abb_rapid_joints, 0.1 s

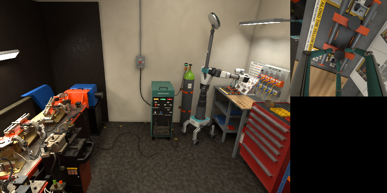R joints 79 45 -74 94 -99 97 -98, 534 -172 940, 0 0 -100, 82 -57 0, 48, tips 0 -30 200, 26 15 199, -26 15 199. Torso joints 362. Base. Camera -2081 -1893 1830, 43 83 -36, 89 -46 0
MoveAbsJ [78.8,45.0,-74.0,94.4,-99.0,97.4,-97.6], vmax, fine, tool0;
g_MoveTo 47.8;
Set_thumb [0.0,-30.3,199.7];
Set_index [26.3,14.8,199.2];
Set_middle [-26.4,15.2,199.2];
Set_torso [362.4];
Set_base [0.0,0.0,0.0];

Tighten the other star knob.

MoveAbsJ [79.9,45.1,-75.4,94.3,-98.3,96.7,-135.1], vmax, fine, tool0;
g_MoveTo 48.1;
Set_thumb [0.0,-30.0,199.6];
Set_index [25.8,15.6,199.9];
Set_middle [-25.7,14.6,199.1];
Set_base [0.1,-0.1,0.0];
